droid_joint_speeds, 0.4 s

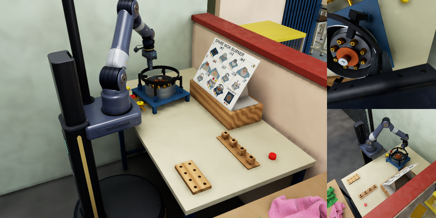R joints -44 46 78 -1 57 39, 419 345 178, 0 -3 -100, -11 99 -3, 7. Torso joints 583. Base. Camera -318 -1274 965, 39 76 -53, 88 -47 -2

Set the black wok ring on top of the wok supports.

[0.02, -0.01, 0.04, 0.06, -0.07, -0.05, 0.82, 0.000, 0.000, 0.000, 0.000]
